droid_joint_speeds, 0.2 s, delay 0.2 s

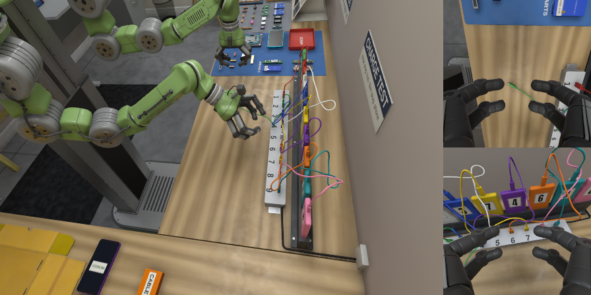R joints -20 -12 62 70 136 88 -90, 646 -74 175, 75 -5 -66, -12 -99 -6, 48, tips 19 -33 134, 18 31 132, -18 31 132, -18 -31 132. L joints 8 -7 88 35 113 156 -75, 520 262 157, 0 1 -100, 100 0 0, 37, tips 18 27 130, 18 -26 130, -18 -26 131, -18 26 130. Torso joints 682. Base. Camera 712 -602 756, -22 58 -78, 97 18 -14

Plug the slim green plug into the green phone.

[-0.04, 0.08, 0.21, -0.30, -0.25, 0.82, -0.09, 0.76, 0.000, 0.014, 0.002, 0.000, -0.005, 0.002, 0.000, -0.004, 0.002, 0.000, 0.004, 0.002, 0.00, 0.00, 0.00, 0.00, 0.00, 0.00, 0.00, 0.71, 0.000, 0.000, 0.000, 0.000, 0.000, 0.000, 0.000, 0.000, 0.000, 0.000, 0.000, 0.000, 0.000, 0.000, 0.000, 0.00]
